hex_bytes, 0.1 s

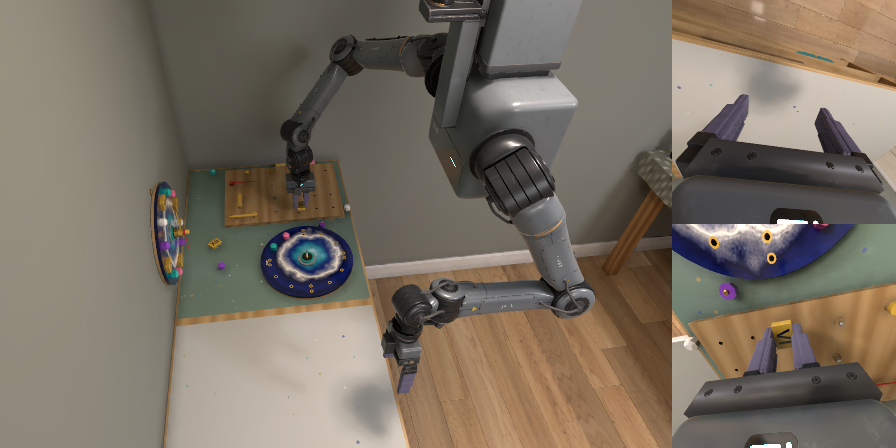R -92 1173 1257, -1 100 0, -99 -1 -15, 25. L 170 1062 570, -6 98 -19, 22 -18 -96, 94. Base. Camera 1233, 2 71 70, 100 -3 0

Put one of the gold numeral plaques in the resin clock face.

8F776C7AF800800800FD8800800800800800800000800800800
